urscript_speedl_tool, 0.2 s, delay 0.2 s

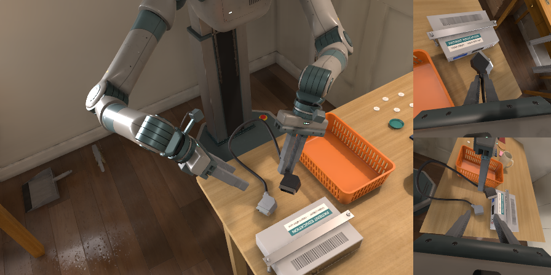R -29 744 555, 63 77 5, 40 -28 -87, 68. L 108 808 617, -33 86 -39, -91 -40 -12, 14. Camera 914, -10 72 69, 99 14 0

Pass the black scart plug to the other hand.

speedl(in_tool([-0.002, 0.004, -0.002, 0.00, 0.00, 0.00]), a=5) # right
rq_move(120) # right
speedl(in_tool([0.006, 0.012, 0.028, 0.19, 0.50, -1.15]), a=5) # left
rq_move(255) # left
